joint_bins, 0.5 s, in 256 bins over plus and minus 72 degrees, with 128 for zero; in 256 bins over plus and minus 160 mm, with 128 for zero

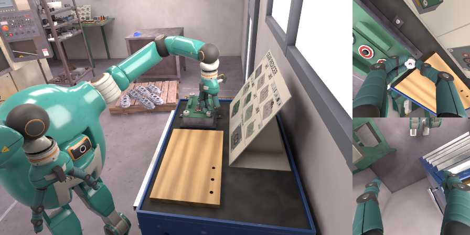R joints 109 68 -55 122 114 -103 -6, 367 -149 1073, 0 0 -100, 0 100 0, 126, tips 0 -75 146, 12 74 147, -12 74 147. L joints 119 105 -91 103 -72 93 0, 422 444 1040, 0 0 -100, 92 -40 0, 14, tips 0 16 145, 12 -14 146, -12 -16 146. Torso joints 437. Base. Camera 842 -281 1534, -54 66 -52, 80 59 -8

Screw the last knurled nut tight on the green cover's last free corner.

128 128 128 128 128 128 128 255 128 128 128 128 128 128 128 128 128 121 128 136 128 128 129 37 0 128 128 128 128 128 128 128 128 128 128 128 128 128
